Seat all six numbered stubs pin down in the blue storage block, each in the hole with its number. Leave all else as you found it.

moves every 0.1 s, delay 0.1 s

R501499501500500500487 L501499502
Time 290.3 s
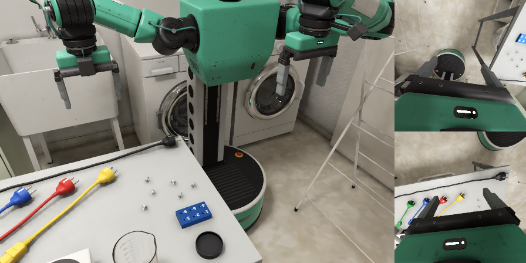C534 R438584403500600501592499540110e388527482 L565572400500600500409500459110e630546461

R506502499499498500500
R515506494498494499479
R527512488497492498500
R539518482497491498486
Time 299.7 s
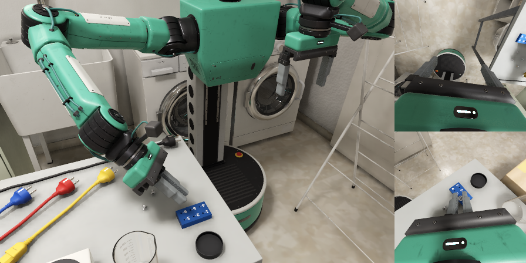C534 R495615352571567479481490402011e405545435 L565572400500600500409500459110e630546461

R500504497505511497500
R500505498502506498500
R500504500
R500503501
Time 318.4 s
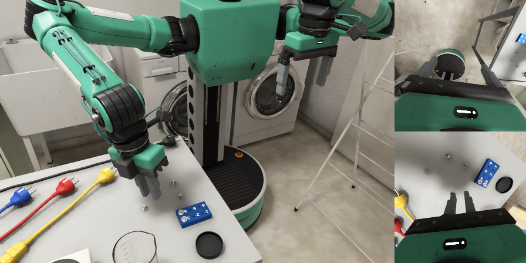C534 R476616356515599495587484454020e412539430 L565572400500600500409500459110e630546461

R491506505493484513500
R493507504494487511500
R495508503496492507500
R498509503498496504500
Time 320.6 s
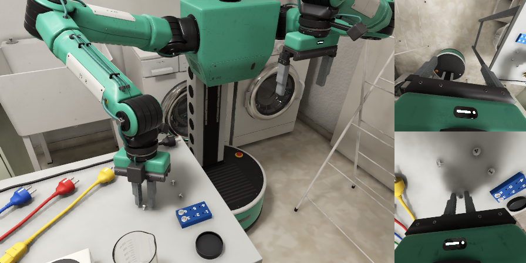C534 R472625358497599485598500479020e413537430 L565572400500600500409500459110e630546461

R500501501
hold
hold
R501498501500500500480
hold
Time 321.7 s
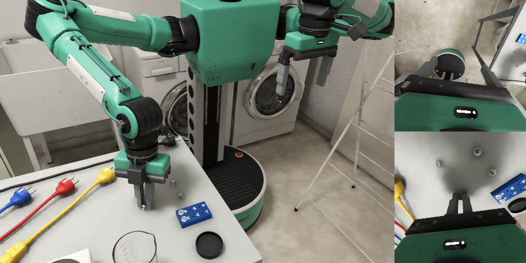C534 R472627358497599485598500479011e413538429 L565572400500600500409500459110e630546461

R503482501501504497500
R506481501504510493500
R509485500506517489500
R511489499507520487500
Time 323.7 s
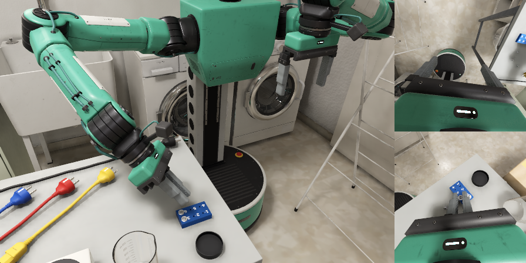C534 R496616353566572480482489402011e405548434 L565572400500600500409500459110e630546461

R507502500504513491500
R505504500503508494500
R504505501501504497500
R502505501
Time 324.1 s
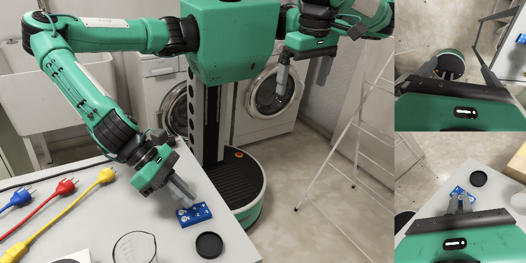C534 R499618352570566472465498407011e404549434 L565572400500600500409500459110e630546461

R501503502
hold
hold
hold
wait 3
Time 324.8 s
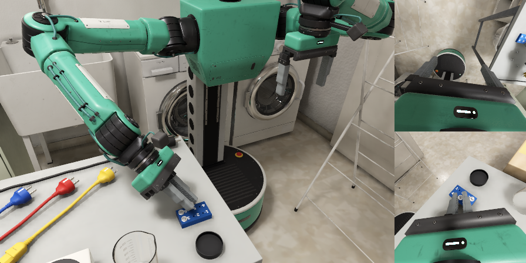C534 R499619352570565471464498407011e404550434 L565572400500600500409500459110e630546461

R500500501
R500502501
R500502502
R500502502
hold
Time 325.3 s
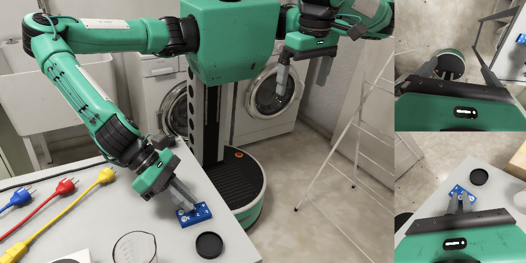C534 R499620352570565471464498407011e404550434 L565572400500600500409500459110e630546461

R500500501
hold
R501499502
hold
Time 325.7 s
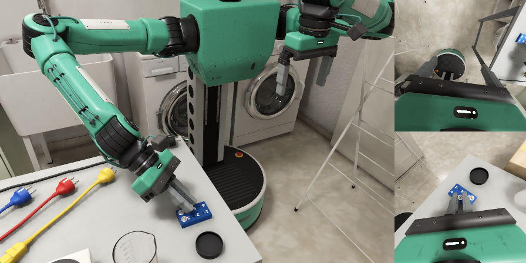C534 R499621352570565471464498407011e404551434 L565572400500600500409500459110e630546461

hold
R500499501
R500500501
R500501502
hold
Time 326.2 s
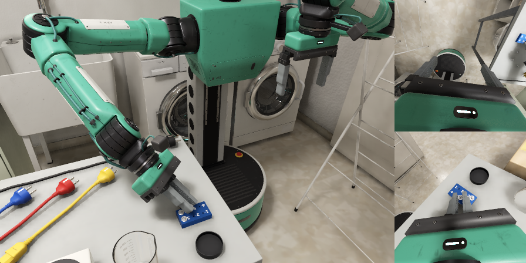C534 R499622352570565471464498407011e404551433 L565572400500600500409500459110e630546461

hold
hold
R501499501500500500510
R501499501500500500506
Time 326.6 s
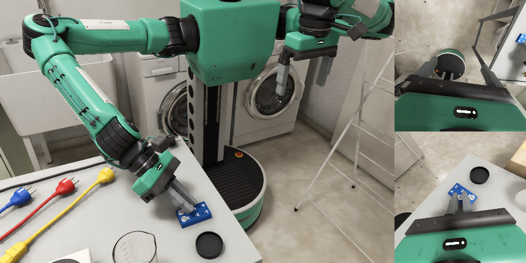C534 R499622352570565471464498407011e404551434 L565572400500600500409500459110e630546461

hold
hold
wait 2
R499486503499498502500
R499475504497495504500e498494504
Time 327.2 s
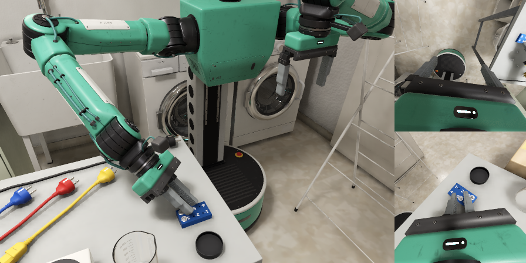C534 R499622352570565471464498407017e404551433 L565572400500600500409500459110e630546461

R499475508495488507500
R498484511493481511500
R497490511492478513500
R496494512492477513500
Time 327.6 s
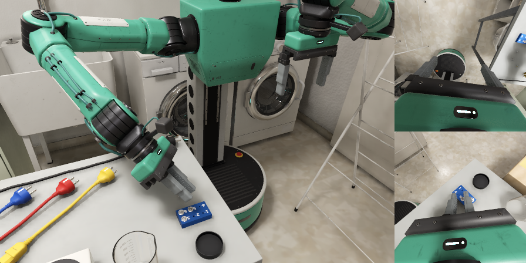C534 R498613355567571479482488402017e404548435 L565572400500600500409500459110e630546461

R496497513492477512500
R495498514491478512500
R495499514491478513500
R495500514491477513500
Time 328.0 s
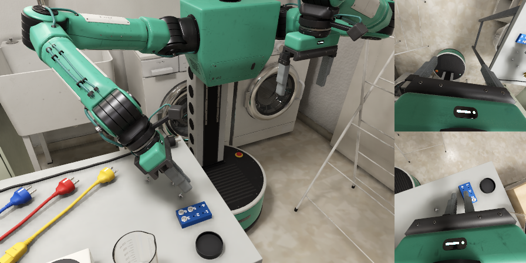C534 R496612360558581491519475405017e405546434 L565572400500600500409500459110e630546461

R495501514492478513500
R494502515492478513500
R494502515492477513500
R494502514492478513500
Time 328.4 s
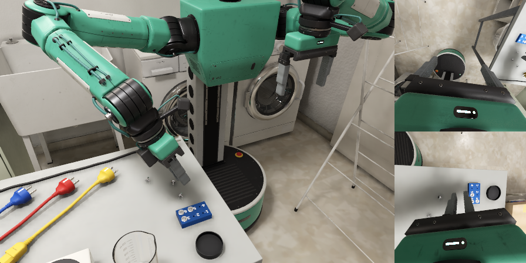C534 R494613365543590497555471422017e408542433 L565572400500600500409500459110e630546461

R493503514491478513500e505495497
R493503514491478513503e504496498
R494504514492478513500
R494504513492478513500
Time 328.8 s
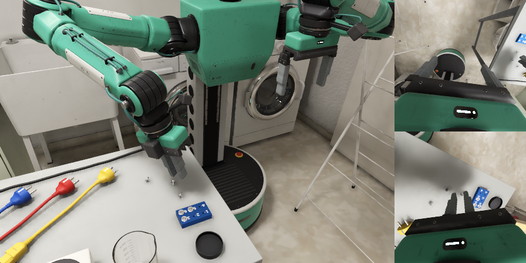C534 R491615371526597497583476449020e409539433 L565572400500600500409500459110e630546461

R494504512491478513500
R494505511492479512500
R495506510493481511500
R496506508494484509500
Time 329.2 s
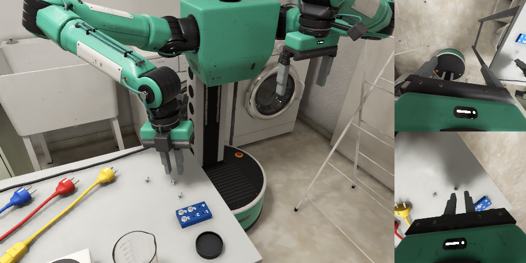C534 R488617376509599490598489483020e410536433 L565572400500600500409500459110e630546461

R497508507496490506500
R498510505498494504500
R499508502
R500505501
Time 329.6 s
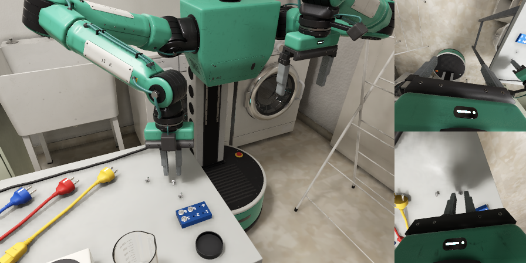C534 R486621378501599485600499501020e411535433 L565572400500600500409500459110e630546461

R501502502
R501500502
hold
hold
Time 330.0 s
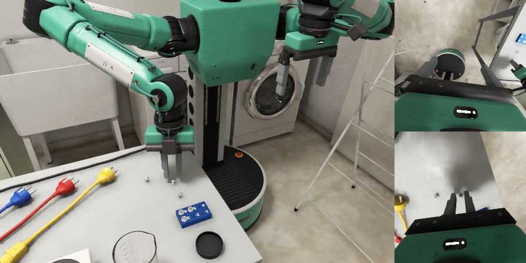C534 R486623378501599485600499501020e411535432 L565572400500600500409500459110e630546461

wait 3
R501502501499500500500
R501505500
R501506500
R501505501
R501503501
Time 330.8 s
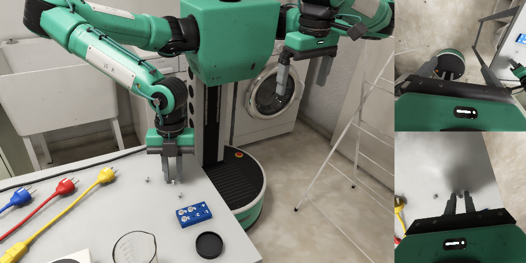C534 R487625378501599484600499501020e412536431 L565572400500600500409500459110e630546461

R501501501
R500500501
hold
R500499501500500501480
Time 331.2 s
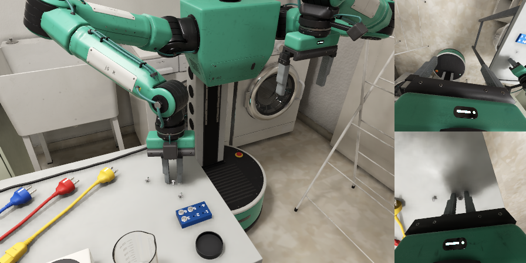C534 R487627378501599484600499501020e412536431 L565572400500600500409500459110e630546461

hold
hold
hold
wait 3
R501489501500503498500e498502501
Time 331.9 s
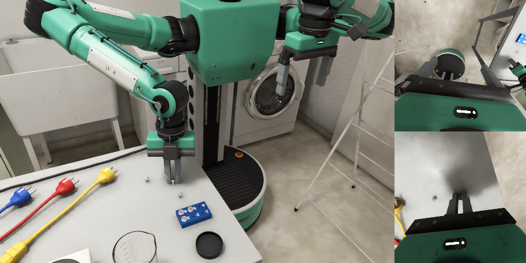C534 R487627378500599484600500501011e413536431 L565572400500600500409500459110e630546461

R502481500502506497500e496501503
R504481498505512493500
R507486495507519489500
R508490493508522488500
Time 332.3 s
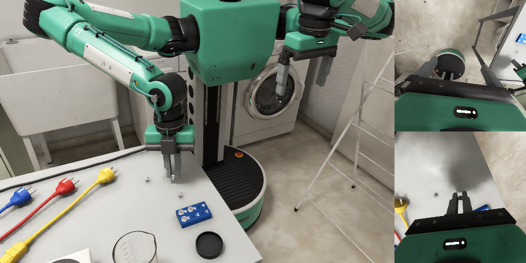C534 R488621377505599488599494491011e411536432 L565572400500600500409500459110e630546461

R509493492508522487500
R509494492508523487500
R509494492508523487500
R509495491508522487500
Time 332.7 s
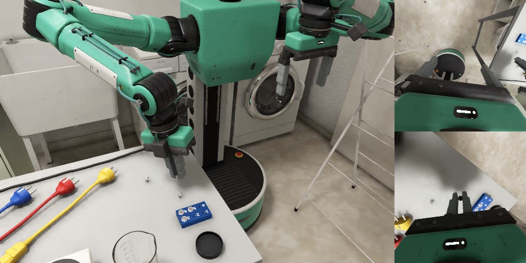C534 R491618373521598496588480456011e410538432 L565572400500600500409500459110e630546461

R509496490508522487500
R509496490509523487500
R509497490508522487500
R510497490508522487500
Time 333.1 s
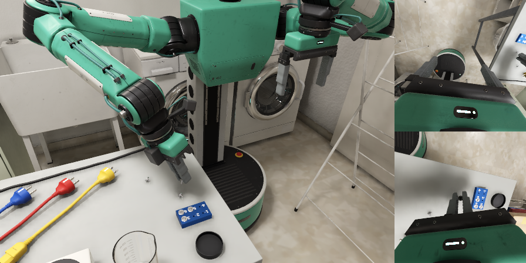C534 R495616369538592498562473426011e409541432 L565572400500600500409500459110e630546461

R509496490508523487500
R509497490508523487500
R509498489508522487500
R508498489508522487500
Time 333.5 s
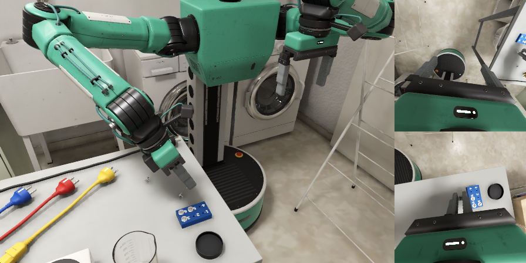C534 R499616363554584493527475407011e407544432 L565572400500600500409500459110e630546461

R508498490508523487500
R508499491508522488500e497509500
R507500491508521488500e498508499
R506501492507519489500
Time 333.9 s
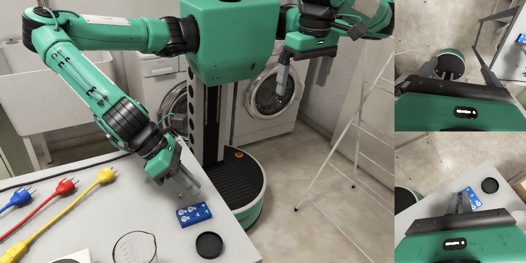C534 R502616358565574483490486402011e406547433 L565572400500600500409500459110e630546461

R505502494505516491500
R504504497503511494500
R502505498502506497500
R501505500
